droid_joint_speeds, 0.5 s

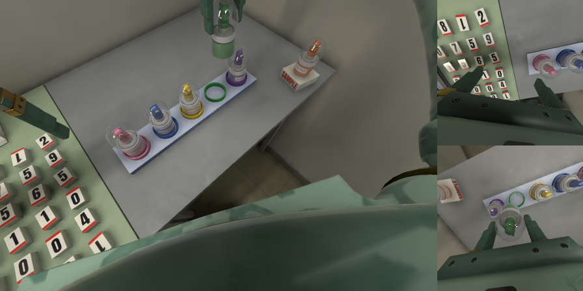R joints 116 29 -77 94 153 -138 -79, 531 -128 1003, 0 0 -100, -32 95 0, 58. L joints 104 63 -63 134 160 -139 127, 388 254 963, 1 0 -100, 1 -100 0, 110. Torso joints 186. Base. Camera 194 -17 1194, 38 -11 -92, -29 -96 0

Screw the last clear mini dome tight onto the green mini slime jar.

[-0.51, -0.05, 0.19, 0.23, -0.41, 0.02, -0.96, 0.55, -0.02, 0.00, 0.00, 0.00, -0.01, 0.00, 0.00, 0.00, 0.003, 0.000, 0.000, 0.000]
